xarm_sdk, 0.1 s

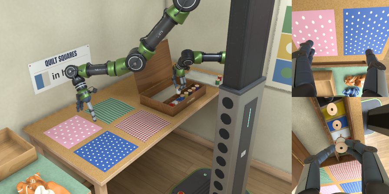R 335 -23 144, 1 0 -100, -100 9 -1, 22, tips 0 -20 145, 12 19 147, -12 20 147. L 443 594 167, 0 0 -100, -100 0 0, 126, tips 0 75 145, 12 -74 147, -12 -74 147. Base. Camera -760 1213 965, 66 -58 -48, -67 -74 -4
right.set_servo_cartesian([334.6, -22.6, 143.6, -179.7, 0.0, -95.1])
right.set_gripper_position(151)
right.move_thumb(0.0, -19.7, 145.3)
right.move_index(11.5, 19.2, 146.6)
right.move_middle(-11.5, 20.5, 146.6)
left.set_servo_cartesian([442.5, 593.7, 167.4, 179.9, -0.1, -90.0])
left.set_gripper_position(850)
left.move_thumb(0.0, 75.2, 145.4)
left.move_index(11.5, -74.1, 146.5)
left.move_middle(-11.5, -74.1, 146.5)
base.move(0.0, 0.0, 0.0)

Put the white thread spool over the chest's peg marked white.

right.set_servo_cartesian([334.4, -22.4, 138.1, -180.2, 0.4, -95.1])
right.set_gripper_position(50)
right.move_thumb(0.0, -9.1, 141.7)
right.move_index(11.5, 9.6, 143.6)
right.move_middle(-11.5, 10.6, 143.6)
left.set_servo_cartesian([442.3, 593.7, 167.5, 179.9, -0.1, -90.0])
